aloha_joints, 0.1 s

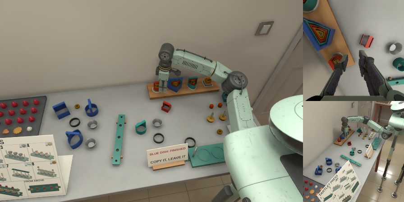R joints 17 106 -79 80 103 -103 -2, 742 235 125, 1 0 -100, -93 37 -1, 30. Torso joints 618. Base. Camera -61 455 969, 64 -12 -76, -17 -99 1
[0.301, 1.847, -1.379, 1.396, 1.804, -1.796, -0.041, 0.25, 0.618, 0.000, 0.000, 0.000]

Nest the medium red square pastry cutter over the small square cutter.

[0.364, 1.844, -1.369, 1.545, 1.840, -1.771, 0.204, 0.25, 0.619, 0.000, 0.000, 0.000]
